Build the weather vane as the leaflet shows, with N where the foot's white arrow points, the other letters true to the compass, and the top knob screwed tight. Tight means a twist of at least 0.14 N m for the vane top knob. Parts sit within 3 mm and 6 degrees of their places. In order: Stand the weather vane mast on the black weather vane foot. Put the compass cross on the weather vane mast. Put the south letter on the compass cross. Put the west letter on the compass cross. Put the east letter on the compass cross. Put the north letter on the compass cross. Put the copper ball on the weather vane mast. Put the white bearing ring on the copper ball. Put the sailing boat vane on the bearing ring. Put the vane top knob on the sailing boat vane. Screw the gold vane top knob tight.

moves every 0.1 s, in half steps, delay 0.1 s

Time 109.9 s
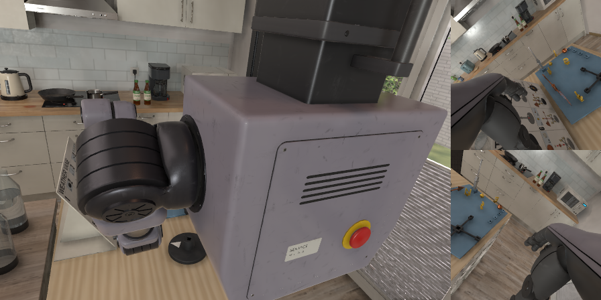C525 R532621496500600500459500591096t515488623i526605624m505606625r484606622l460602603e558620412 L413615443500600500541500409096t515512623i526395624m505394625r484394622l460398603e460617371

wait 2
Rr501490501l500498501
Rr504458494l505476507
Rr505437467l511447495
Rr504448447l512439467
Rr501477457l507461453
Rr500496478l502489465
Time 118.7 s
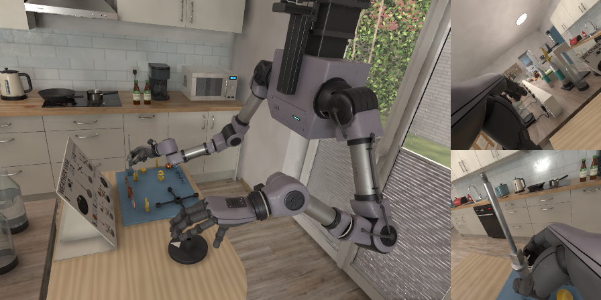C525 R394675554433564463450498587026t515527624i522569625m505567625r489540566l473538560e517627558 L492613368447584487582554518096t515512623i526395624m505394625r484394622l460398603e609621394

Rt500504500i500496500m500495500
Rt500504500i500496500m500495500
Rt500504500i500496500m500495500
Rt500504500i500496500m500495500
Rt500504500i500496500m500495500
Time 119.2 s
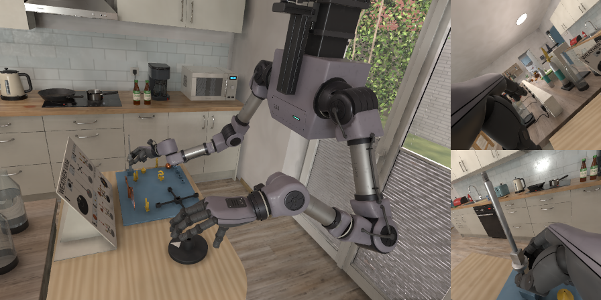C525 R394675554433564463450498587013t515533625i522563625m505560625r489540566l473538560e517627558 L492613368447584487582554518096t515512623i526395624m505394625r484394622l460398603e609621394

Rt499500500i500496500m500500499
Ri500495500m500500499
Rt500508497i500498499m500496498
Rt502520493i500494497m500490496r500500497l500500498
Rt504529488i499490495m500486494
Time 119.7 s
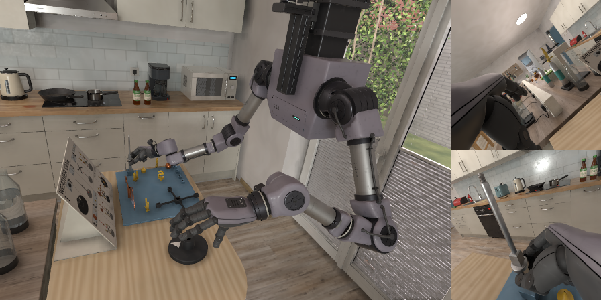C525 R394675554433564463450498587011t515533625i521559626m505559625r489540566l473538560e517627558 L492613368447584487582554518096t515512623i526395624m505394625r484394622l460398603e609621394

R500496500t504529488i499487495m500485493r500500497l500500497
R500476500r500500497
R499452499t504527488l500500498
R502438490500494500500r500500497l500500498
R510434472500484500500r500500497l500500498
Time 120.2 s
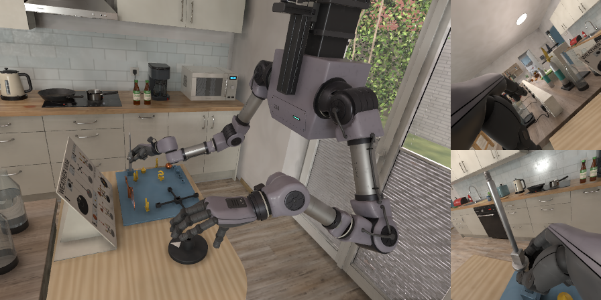C525 R394669554433564463450498586008t515536624i522559625m505558625r489540561l473538556e519627561 L492613368447584487582554518096t515512623i526395624m505394625r484394622l460398603e609621394

R524446437496464498500
R534460407494448497500r500501497l500501498
R537468396496442496500
R536470400496442496500
R529476419497452497500r500501499l500501498
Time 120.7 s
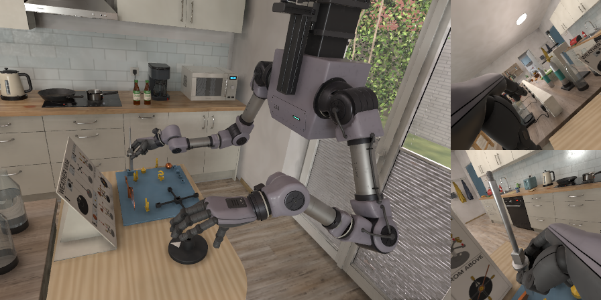C525 R402657533454564439421502561008t515536624i522560625m505559625r488541557l473538553e525627564 L493613368447584487582554518096t515512623i526395624m505394625r484394622l460398603e609621394

R520482444499466499500
R508490471499482499500
hold
hold
hold
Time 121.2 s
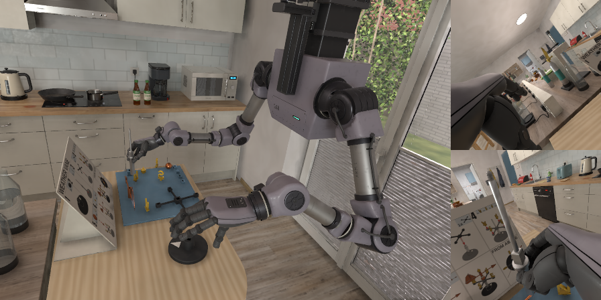C525 R407654522469564430410504544008t515536624i522560625m505559625r488542556l472539551e524627564 L492613368447584487582554518096t515512623i526395624m505394625r484394622l460398603e609621394

hold
hold
B498500503
B491501512
R503500500 B482501526
Rt505526489m500484492r500501499l500501499 B472500541
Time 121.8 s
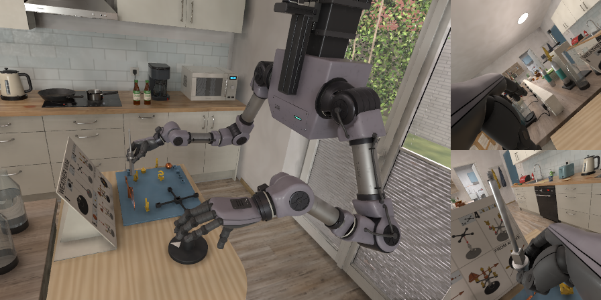C525 R409654518471564429409504541008t515536624i522560625m505559625r488542556l472539551e525627564 L500613366448584485581554521096t515512623i526395624m505394625r484394622l460398603e616621397

B464499553
B457499563
B452499570
B448499576
B448499576
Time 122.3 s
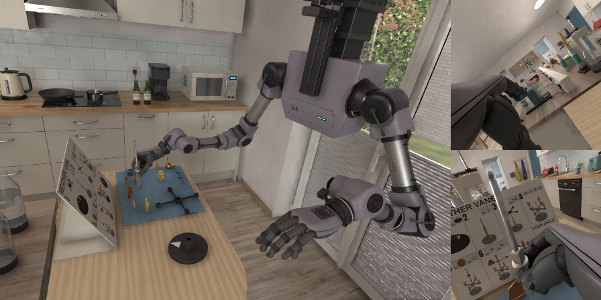C525 R428654488489564424402504518008t516536624i522560625m505558625r488543555l472540550e530627560 L552613363453584474574554539096t515512623i526395624m505394625r484394622l460398603e657621419

B449499574
B452499570
B455499565
B462499555
B469500545
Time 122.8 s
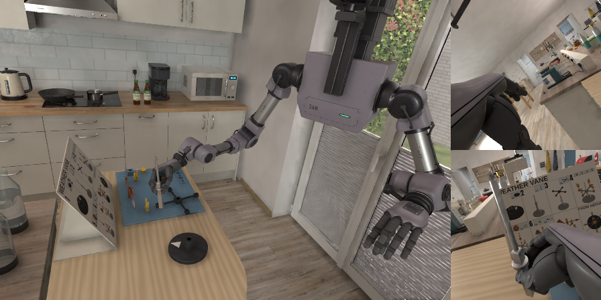C525 R454654464507564424400504494008t516536624i522560625m505558625r488543555l472540550e535627558 L605613373460584463562554556096t515512623i526395624m505394625r484394622l460398603e694621453

B479500532
B489500518
hold
hold
hold
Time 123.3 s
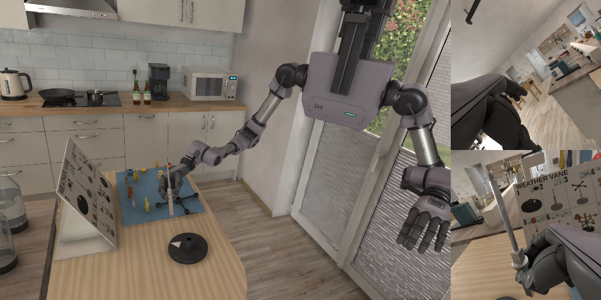C525 R461654458512564424401504487008t516536624i522560625m505558625r488543555l472540550e536627558 L618613377463584460558554560096t515512623i526395624m505394625r484394622l460398603e701621463

hold
hold
R515500487500504503500
R535504470501508504500
R560510448501514507500
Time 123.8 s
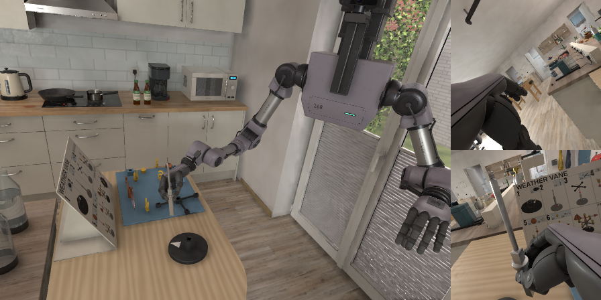C525 R465655456509565424401502490008t516536624i522560625m505558625r488543555l472540550e541629555 L618613377463584460558554560096t515512623i526395624m505394625r484394622l460398603e701621463

R575512434500518508500
R581516429501520510500t502526489
R577520433502518509500
R552528456501510507500
R521534481500504503500
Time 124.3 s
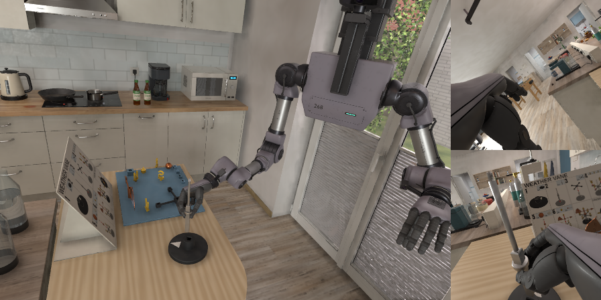C525 R482660440493566425400495505008t515535624i522559625m505558625r488543555l472540550e565633535 L618613377463584460559554560096t515512623i526395624m505394625r484394622l460398603e701621463

R501526499
R499508501
hold
hold
hold
hold
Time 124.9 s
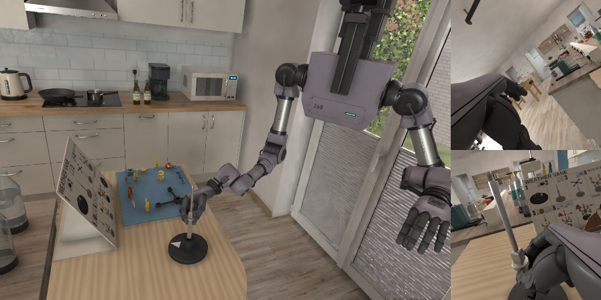C525 R483663439493566425400495505008t515535624i522559625m505558625r488543555l472540550e566633535 L618613377463584460558554560096t515512623i526395624m505394625r484394622l460398603e701621463

R497498500
hold
R497498500
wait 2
R499502501500498500500
R499506501499494501500
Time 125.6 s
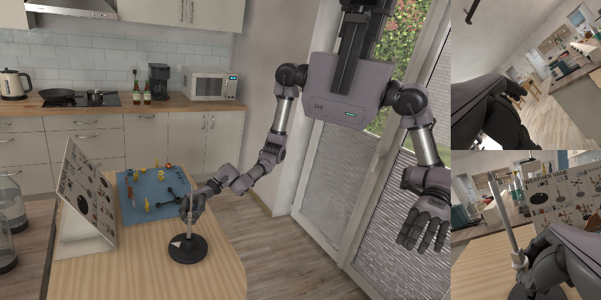C525 R482663439493566425400495504008t515535624i522559625m505558625r488543555l472540550e565633535 L618613377463584460558554560096t515512623i526395624m505394625r484394622l460398603e701621463

R499510501
R499510501500496500500
R500508500
R499508499
R500510500t503526489m500484491
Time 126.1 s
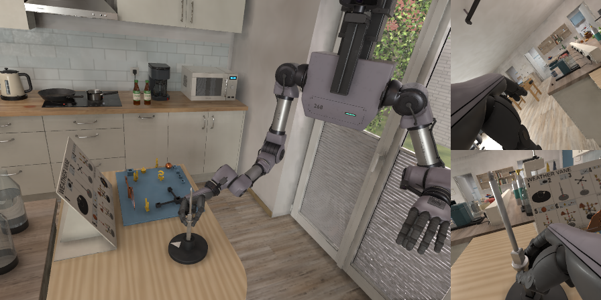C525 R482666440495565424400494501008t515535624i522560625m505558625r488543555l472540550e564633536 L618613377463584460558554560096t515512623i526395624m505394625r484394622l460398603e701621463

R500498500
hold
hold
hold
hold
hold
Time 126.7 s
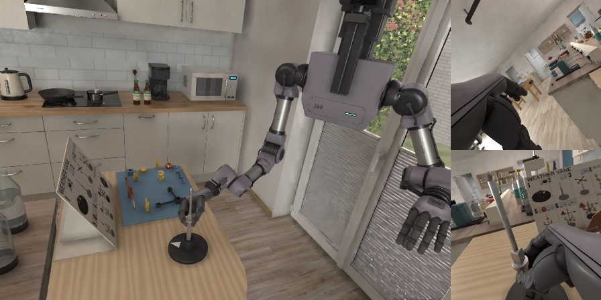C525 R482665440495565425400494501008t515535624i522559625m505557625r488543555l472540550e564633536 L618613377463584460558554560096t515512623i526395624m505394625r484394622l460398603e701621463

R500490500500502500500
R500484500
R500488500
hold
R500498500
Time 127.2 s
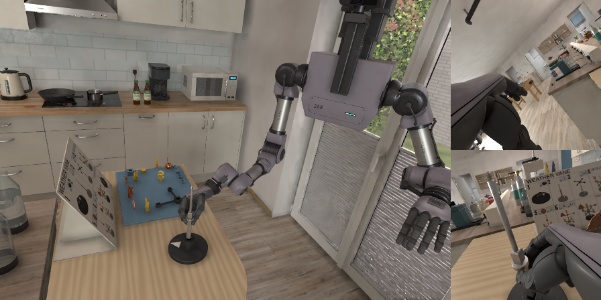C525 R482663440495566425400494502008t515535624i522559625m505557625r488543555l472540550e564633535 L618613377463584460558554560096t515512623i526395624m505394625r484394622l460398603e701621463

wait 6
R501502499
R500506500499498501500
R500508500499496501500
R500508503
R500508500
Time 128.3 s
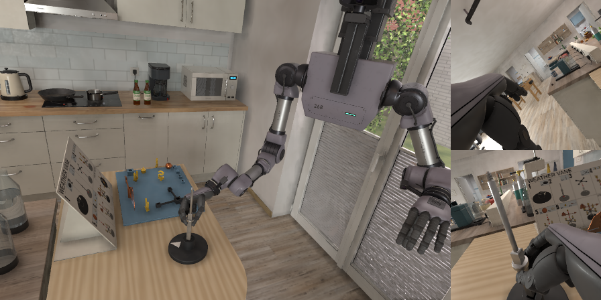C525 R482665440496565424400494500008t515535624i522559625m505557625r488543555l472540550e564633536 L618613377463584460558554560096t515512623i526395624m505394625r484394622l460398603e701621463

R500508500
R500508500
R500510500
R500508500
hold
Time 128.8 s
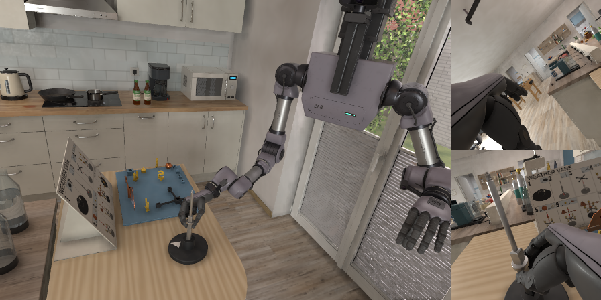C525 R483668440496565424400494500008t515535624i522559625m505557625r488543555l472540550e564633536 L618613377463584460558554560096t515512623i526395624m505394625r484394622l460398603e701621463

hold
R500510500
R500522500
R500526500
R499524499t502520493i499491497m500488494
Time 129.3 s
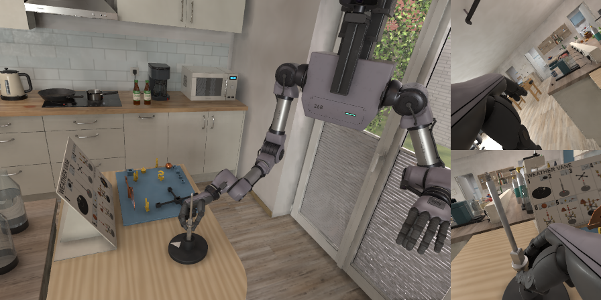C525 R483671440496565424400494500008t515535624i522559625m505557625r488543555l472540550e563633536 L618613377463584460558554560096t515512623i526395624m505394625r484394622l460398603e701621463

R499516499t501507498i500497499m500496498
R500508500t500499500i500501500m500501500
R500504500
Ri500501500m500501500
Rt500500499i500501500m500501500
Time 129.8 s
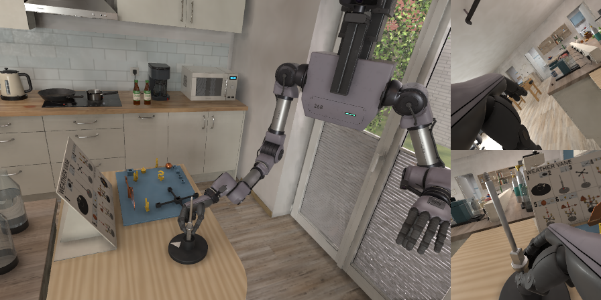C525 R482674440496565424400494500012t515533625i522561625m505559625r488543555l472540550e563633536 L618613377463584460558554560096t515512623i526395624m505394625r484394622l460398603e701621463

Rt500498500i500503500m500503500
Rt500493500i501508500m500507500r500499503l500499503
Rt500492500m500507500r500497506l501498505
Rt500495500i500504500r500497507l501497506
R500498503r500498506l500499505
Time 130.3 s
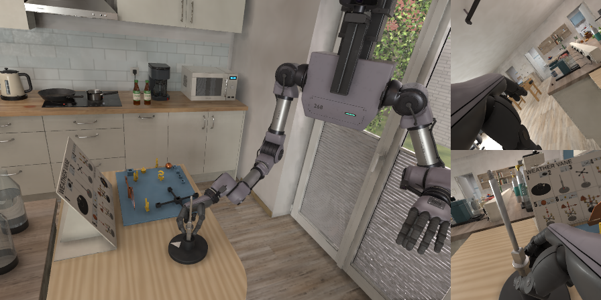C525 R482674439496565424400494500027t515526624i522569625m505567625r489540561l473538555e563633536 L618613377463584460558554560096t515512623i526395624m505394625r484394622l460398603e701621463

R499492520i500499500r500500505l500500504
R498488542503500500500t500503500m500498500r500500504l500500503
R491486570506496500500i500496500m500497500
R483484588514490501500t500507498i500498499m500497499r500501500
R470490603528478504500t500501500i500500501m500499500r500501500
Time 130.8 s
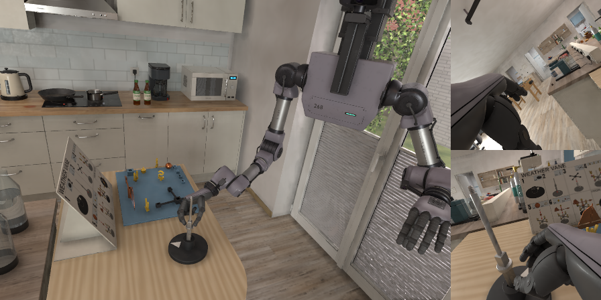C525 R481671453498569427400494497021t515529624i522566625m505565625r489540566l473537559e562634548 L618613377463584460559554560096t515512623i526395624m505394625r484394622l460398603e701621463

R460500604538470506500t500499500i500501500
R454506607543466509500t501506499i500497500m500497499r500500499l500500499
R453508608546464512500t500499501i500498500m500500501r500499500l500501500
R454508607545464513500t500503500i500498500m500498500
R454508607545466516500t499496501m500501501l500500501
